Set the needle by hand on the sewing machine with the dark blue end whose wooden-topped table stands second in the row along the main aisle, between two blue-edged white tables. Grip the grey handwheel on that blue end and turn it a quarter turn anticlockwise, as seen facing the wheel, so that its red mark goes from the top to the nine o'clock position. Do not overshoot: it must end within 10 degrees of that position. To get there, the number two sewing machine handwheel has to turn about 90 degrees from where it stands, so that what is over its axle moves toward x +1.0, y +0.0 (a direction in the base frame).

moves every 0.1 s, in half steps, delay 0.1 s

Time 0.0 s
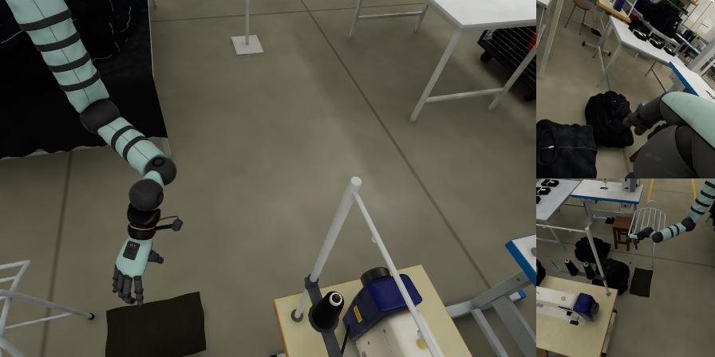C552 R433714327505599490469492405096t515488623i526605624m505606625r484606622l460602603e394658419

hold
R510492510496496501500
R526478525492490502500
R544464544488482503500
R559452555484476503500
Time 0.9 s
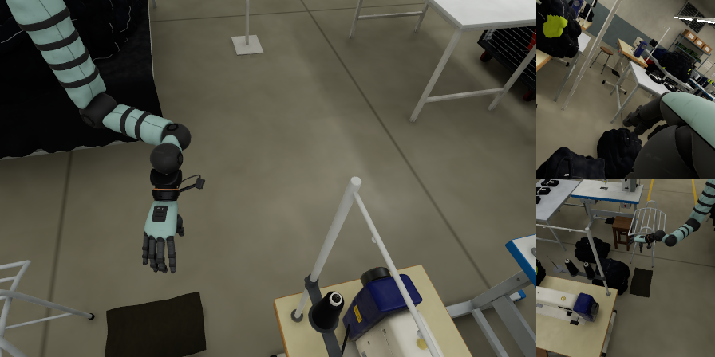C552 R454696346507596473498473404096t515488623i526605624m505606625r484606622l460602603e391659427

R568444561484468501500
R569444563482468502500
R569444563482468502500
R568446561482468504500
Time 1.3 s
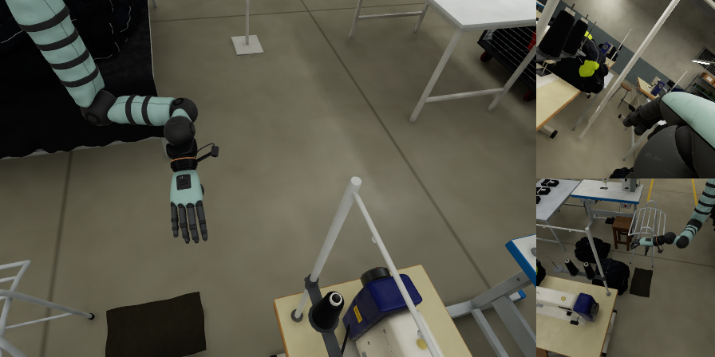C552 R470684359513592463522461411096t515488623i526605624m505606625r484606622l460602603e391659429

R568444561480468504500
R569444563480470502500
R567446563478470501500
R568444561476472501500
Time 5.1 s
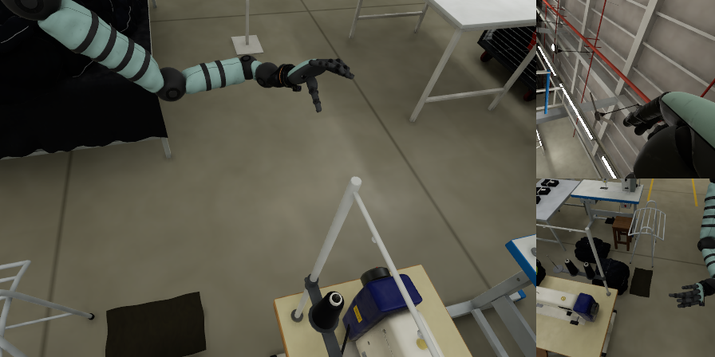C552 R550639429548510413554418520096t515488623i526605624m505606625r484606622l460602603e435659454

R500542500e500542500
R500542500e500542500
R500542500e500542500
R500540500e500542500
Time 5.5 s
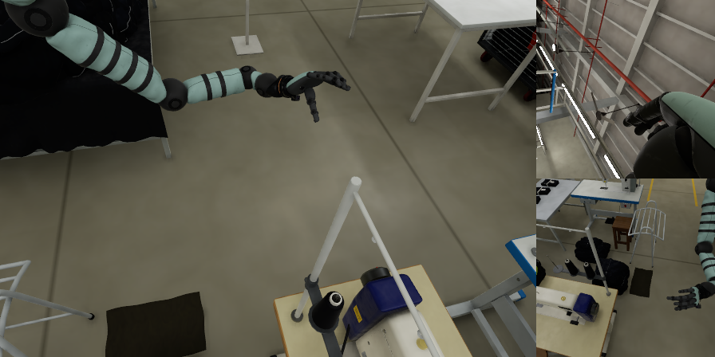C552 R550648429548510413554418520096t515488623i526605624m505606625r484606622l460602603e435669454

R500540500e500542500
R500538500e500542500
R500542500e500542500
R500542500e500542500
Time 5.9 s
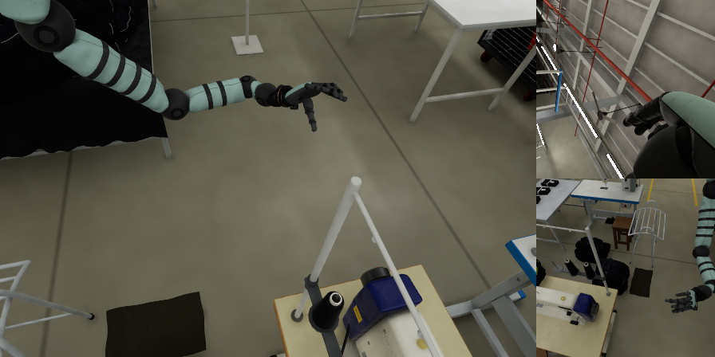C552 R550657429548510413554418520096t515488623i526605624m505606625r484606622l460602603e435678454

R500542500e500540500
R500540500e500540500
R500540500e500540500
R500540500e500540500
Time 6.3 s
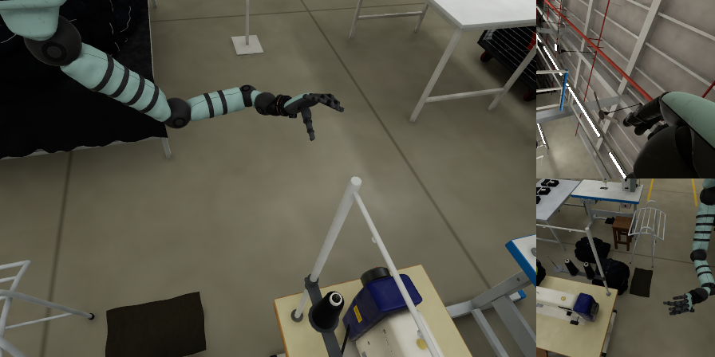C552 R550667429548510413554418520096t515488623i526605624m505606625r484606622l460602603e435687454

R500538500e500540500
R500540500e500540500
R500540500e500540500
R500538500e500540500
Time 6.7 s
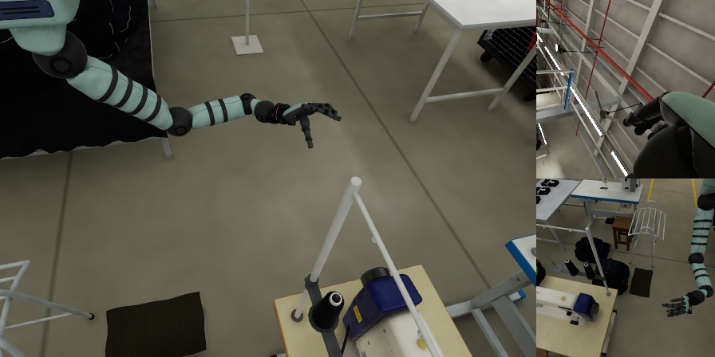C552 R550676429548510413554418520096t515488623i526605624m505606625r484606622l460602603e435696454

R500540500e500540500
R500540500e500540500
R500542500e500540500
R500538500e500540500
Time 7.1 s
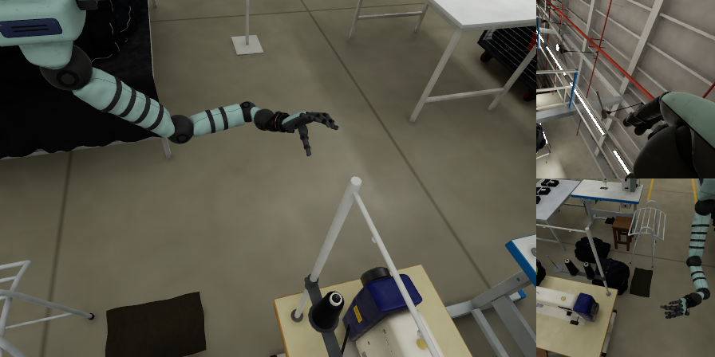C552 R550684429548510413554418520096t515488623i526605624m505606625r484606622l460602603e435705454

R500538500e500540500
R500540500e500540500
R500542500e500540500
R500540500e500540500
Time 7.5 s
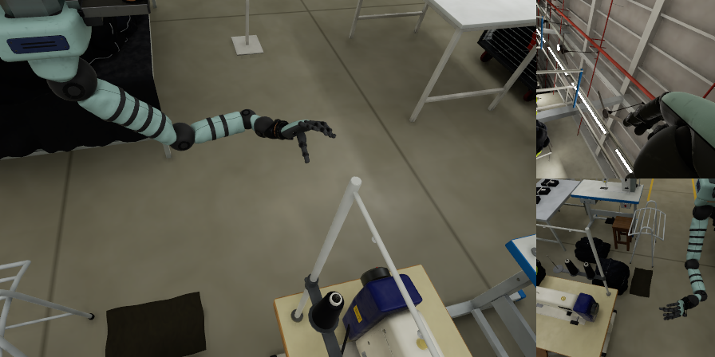C552 R550693429548510413554418520096t515488623i526605624m505606625r484606622l460602603e435714454

R500538500e500540500
R500538500e500540500
R500540500e500540500
R500540500e500540500
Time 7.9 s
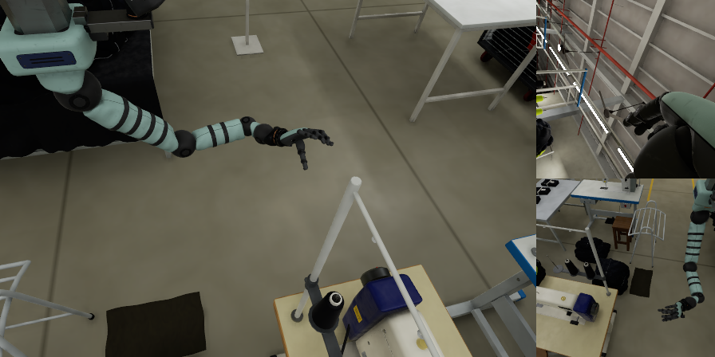C552 R550702429548510413554418520096t515488623i526605624m505606625r484606622l460602603e435723454

R500540500e500540500
R500536500e500540500
R500532500e500540500
R500526500e500538500
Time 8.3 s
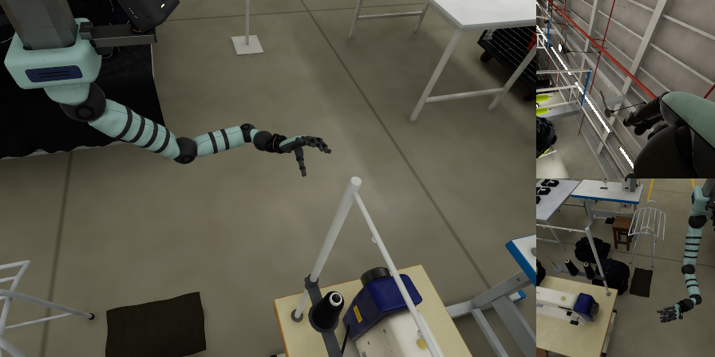C552 R550710429548510413554418520096t515488623i526605624m505606625r484606622l460602603e435731454

R500520500e500526500
R500514500e500514500
hold
R500504500
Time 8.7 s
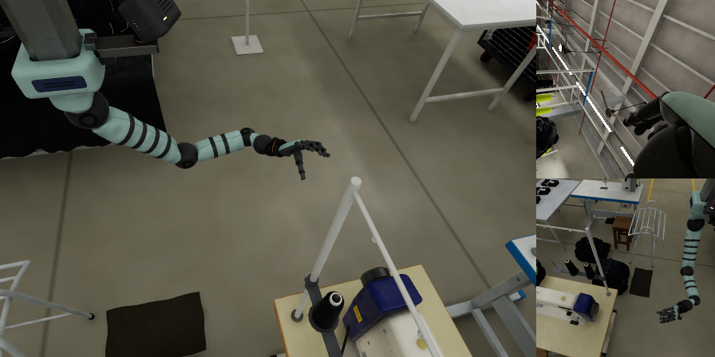C552 R550714429548510413554418520096t515488623i526605624m505606625r484606622l460602603e435735454

hold
hold
hold
B500496500
B500487500
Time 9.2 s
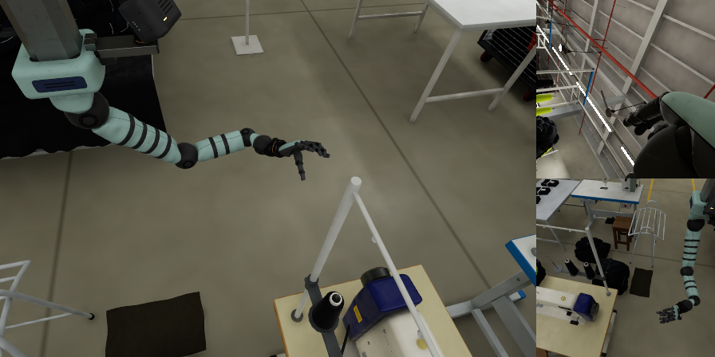C552 R550714429548510413554418520096t515488623i526605624m505606625r484606622l460602603e435735453

B500474500
B499463500
B499453500
B499445500
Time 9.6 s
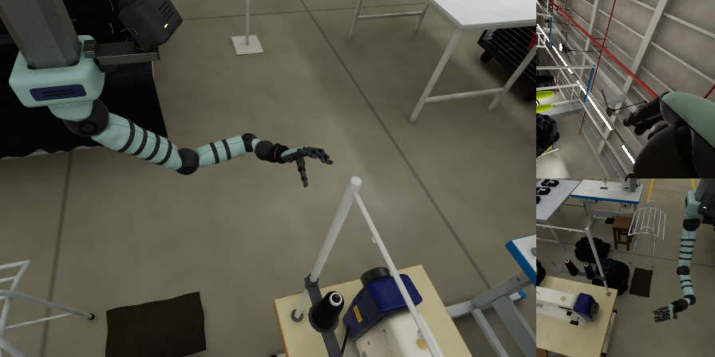C552 R553714417548510413554418520096t515488623i526605624m505606625r484606622l460602603e438735439

B499440500
B499437500
B499437500
B500438500
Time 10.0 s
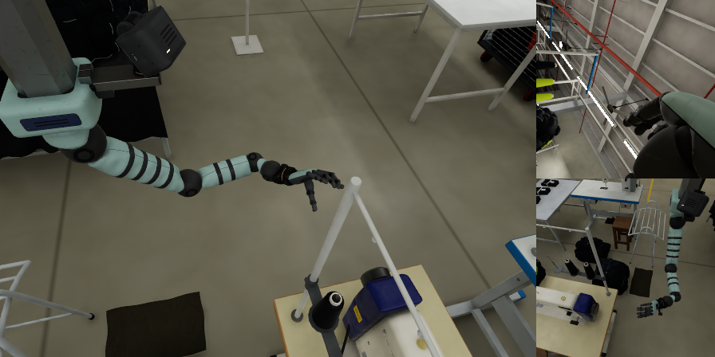C552 R559714391548510413554418520096t515488623i526605624m505606625r484606622l460602603e445735412

B500442500
B499449500
B499457500
B499467500
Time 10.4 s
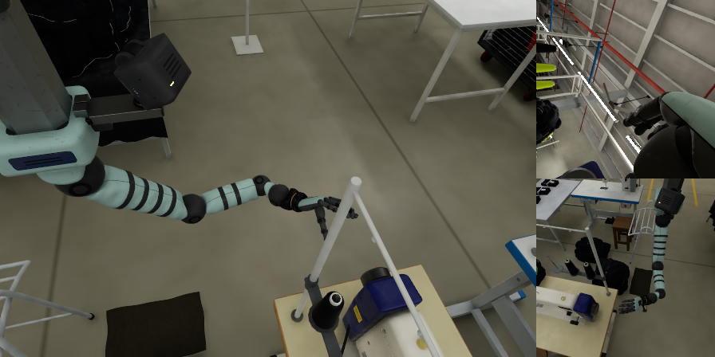C552 R565714366548510413554418521096t515488623i526605624m505606625r484606622l460602603e450735389

B500479500
B500491500
hold
hold
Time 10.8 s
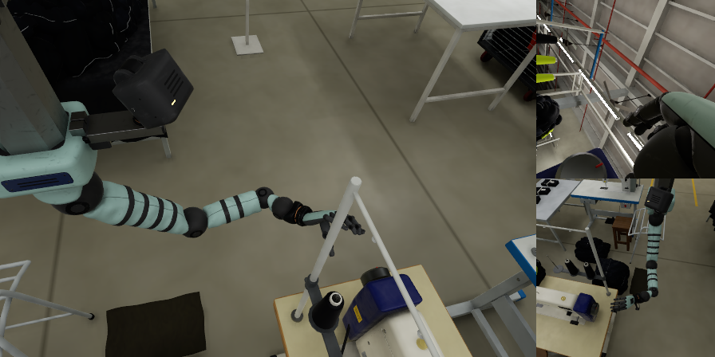C552 R567714359548510413554418520096t515488623i526605624m505606625r484606622l460602603e451735384

hold
hold
hold
hold
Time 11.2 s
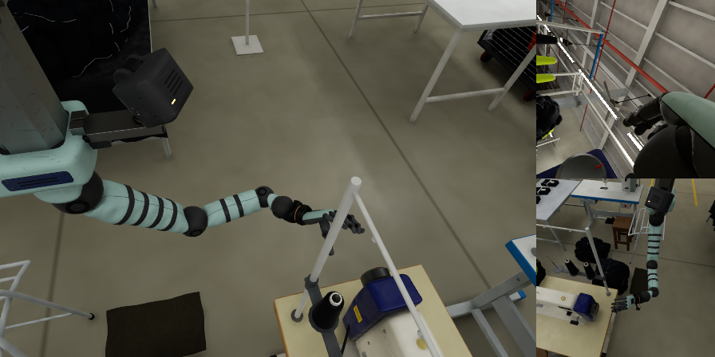C552 R567714359548510413554418520096t515488623i526605624m505606625r484606622l460602603e451735384

R520502477t500502501i500498501m500497500r500497500l500498501
R541502454t500505501i500495501m500495500r500495500l501497502
R557502434t500504501m500495500
R558504428t500504501i500496500m500496500r500496500l500498501
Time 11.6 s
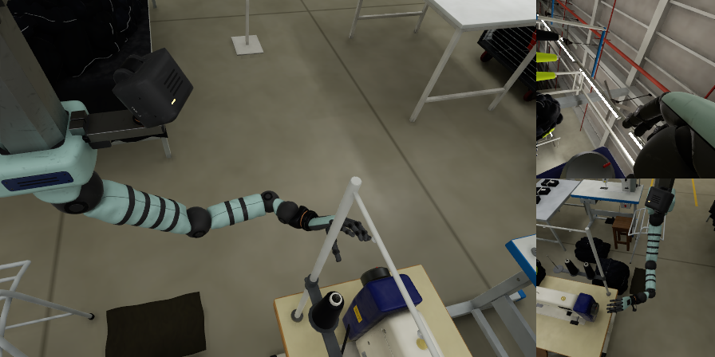C552 R575715350548510413554418520094t515492624i525601626m505602625r484602622l461599605e458731381

R548506430t500507501i500498500m500499500l500498501
R536504439t500502500m500499500r500499500
R525504454t500504500i500496500m500496500r500497500l501497501
R515502466t500505499i499493500m500492500r501493500l501494502
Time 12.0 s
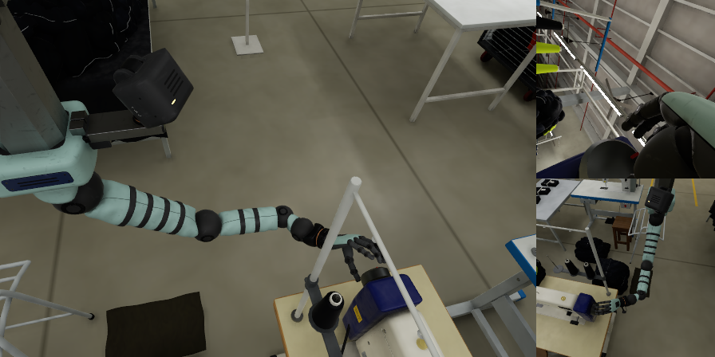C552 R583716337548510413554418520087t515496625i525598626m505600625r485599622l461596606e465726375

R506502482t500509500i499491500m500490500r501490500l502492503
Rt500510500i499490500m500489500r501489500l501495502
R500500502t499500500i500495500m500495500r500495500l501496500
Rt500512501i500495501m500498500r500497500l500500499
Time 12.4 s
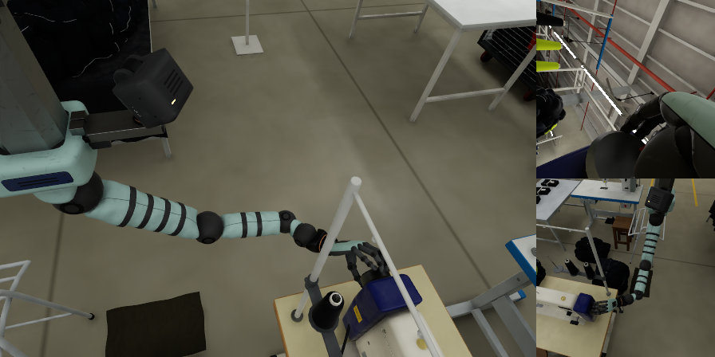C552 R584716335548510413554418520074t515501624i524590625m505591625r486588622l464586610e466725373

Rt502530498i499488500m500494499
Rt503547492i498479499m500490499l500502500
Rt504547491i498476499m500487499
Rt504546490i498474498m500485498r500498500l500499500
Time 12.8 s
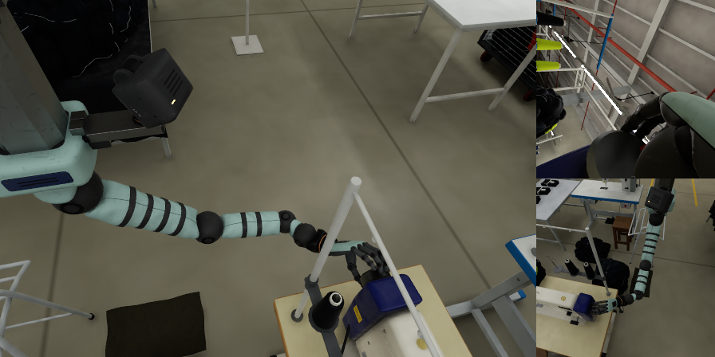C552 R584716334548510413554418520071t514505625i525591626m505592625r486587622l463587609e466725373

hold
R502496502498500502500l500499500
R502496502496500509500t505544490
R502496502494500520500
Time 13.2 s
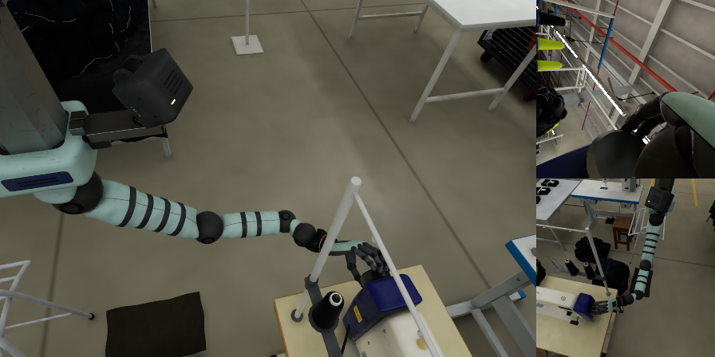C552 R584716334547511412557420521071t514505625i524591626m505592625r486586622l464586609e465726373

R502496502492498528500t505542492i498476498m500486499
R502498502491498533500t504540493i498477499m500487499
R502498502489500535500t504536495i498480499m500488499
R503498503489498535500t503532496i498481499m500489499
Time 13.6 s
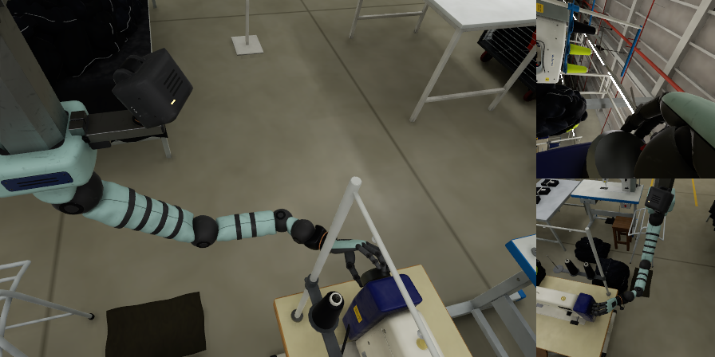C552 R584716334544516411574438525071t515505625i524591626m505592625r486586622l464586609e462730372

R503498503491498535500t503533495
R504498501491500535500t503534495
R505500503491500535500t503535495i498480499
R503500503491498535500
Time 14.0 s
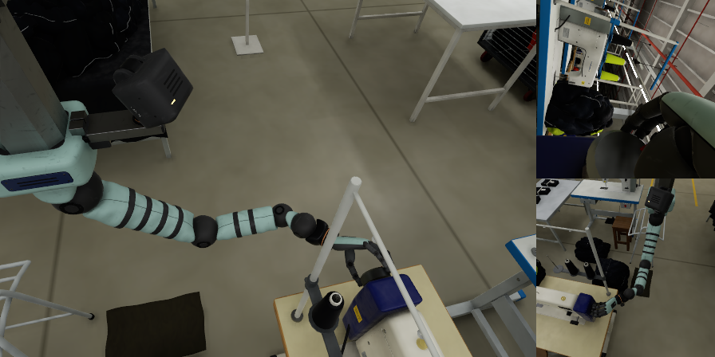C552 R584716334539521410588461529072t515504624i524590625m505592625r486585622l464586609e463728372

R503500503491498535500
R503500503491500535500
R503500503492500537500
R503500503493498536500
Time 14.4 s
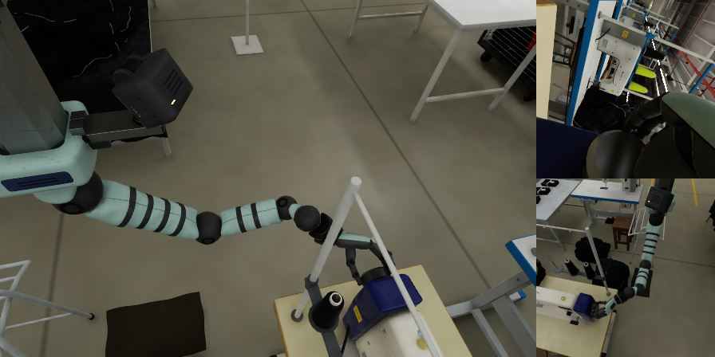C552 R584716334532524409595488530071t515504624i524590625m505592625r486585622l464586609e467724374

R503502503493498534500t504534495i498481499
R503502503491500535500
R503502503492500537500
R502502502492500537500
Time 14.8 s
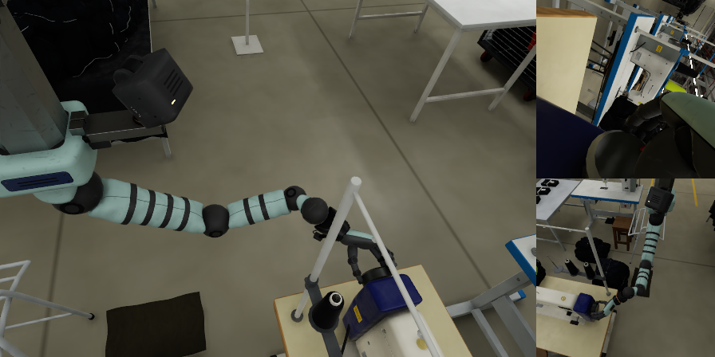C552 R584716334526526407594516530072t515504624i524590625m505591625r486585622l464586609e473715376

R502504502492500537500
R502504502493500536500
R502504502493500536500
R500504502493500532500t503534496i499483499m500491499
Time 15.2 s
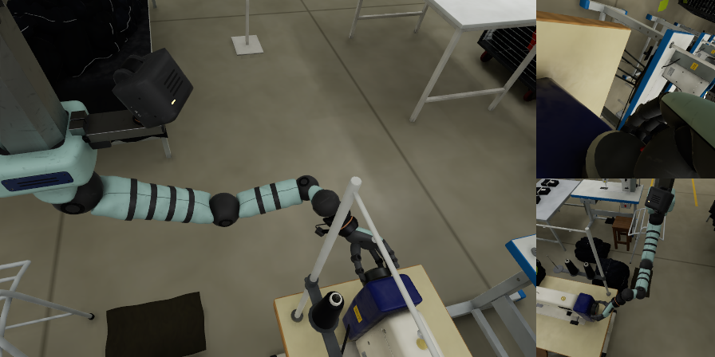C552 R584716334519526405586542529072t516504624i524590625m505591625r486585622l464586609e481702378

R500504502494500528500
R500504502496500521500t501517500i499492500m500495500
R500504502497500515500t500499500i500499500m500499500
Ri500501500m500501500r500501500l500501500
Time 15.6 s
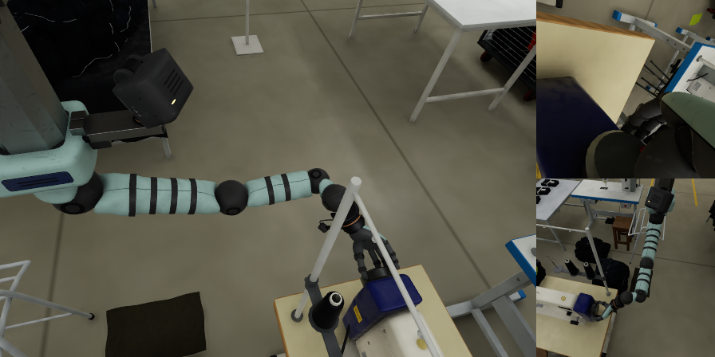C552 R584716335515524404578556527073t515502624i524590625m505591625r486585622l464586609e485690379

hold
Rt500501500i500501500m500502500r500502500l500502500
Rt501500500i500501500r500502500
Rt501496500i500505500m500505500r499506500l499504499
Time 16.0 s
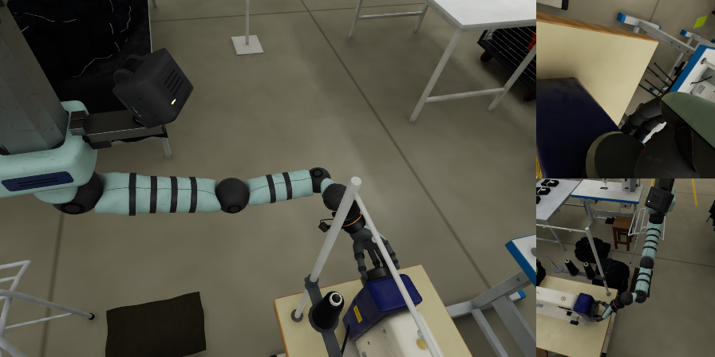C552 R584716335515525404578557527077t515500624i525591625m505593625r486587622l463588609e485690379

Rt500492500i501508500m500508500r499511500l498508497
Rt500490499i501509500m500510500r499512500l498509496
Rt500491499i501510499m500509500r499510500l498508496
R497500507m500506500r499508500l498507496
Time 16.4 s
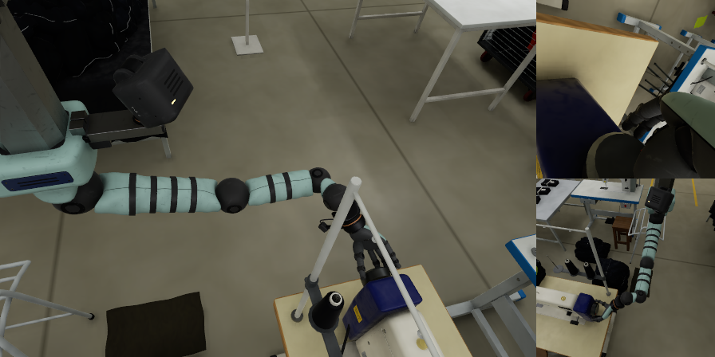C552 R584716335515525404578557527096t515490623i526603625m505603625r484600622l462595607e485690379

R494500520r499507500
R487498546l499506497
R477494573501500496500r500502500
R468488589503500487500
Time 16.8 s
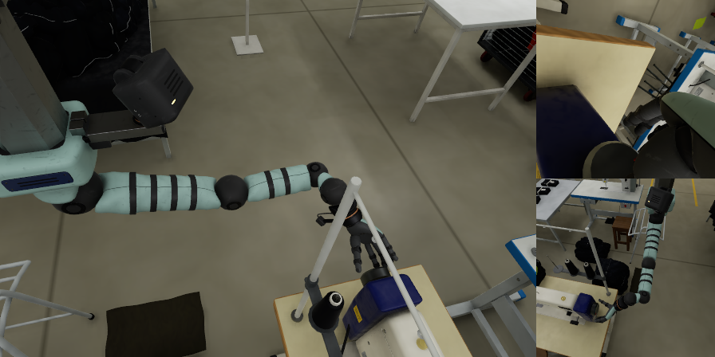C552 R582715344515525404578556527096t515488623i526606624m505606625r484607622l461600604e483692385

R462484590506502478500
R462480580507502474500
R467480566505500476500
R478486542503500485500
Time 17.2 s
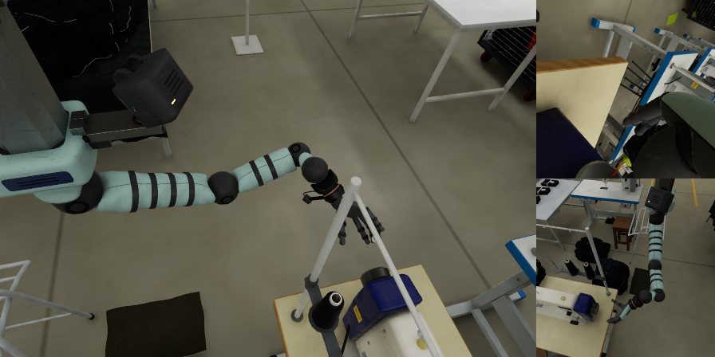C552 R574711362520526406587540529096t516488623i526606624m505606625r484607622l460601604e475703395

R491494516
hold
hold
hold
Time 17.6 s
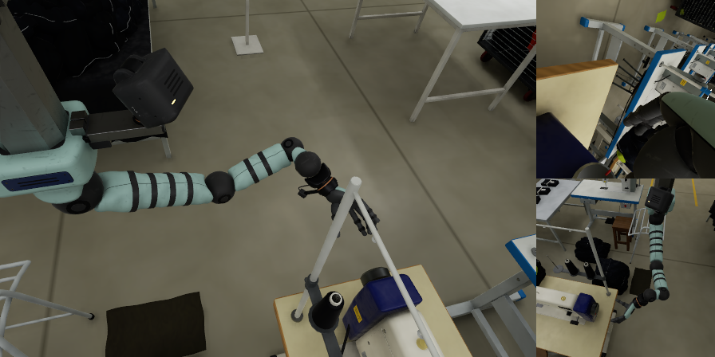C552 R573711364520526406588538529096t516488623i526606624m505606625r484607622l460601604e474704396

hold
hold
hold
hold
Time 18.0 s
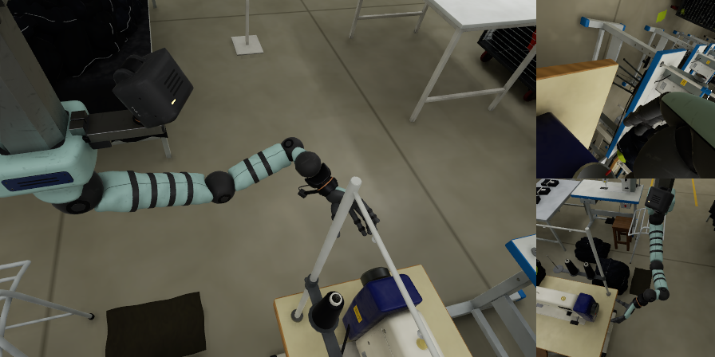C552 R573711364520526406588538529096t516488623i526606624m505606625r484607622l460601604e474703396

hold
hold
hold
hold
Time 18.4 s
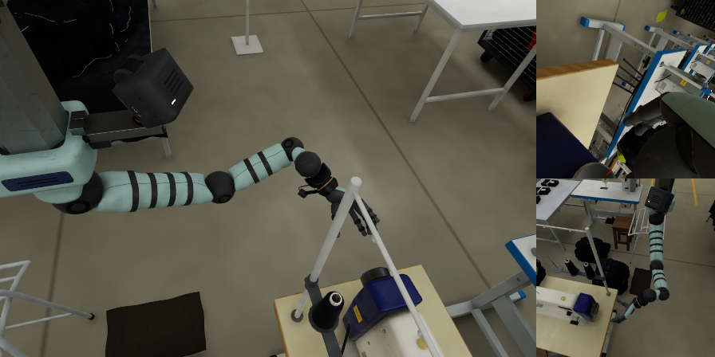C552 R573711364520526406588538529096t516488623i526606624m505606625r484607622l460601604e474703396

done
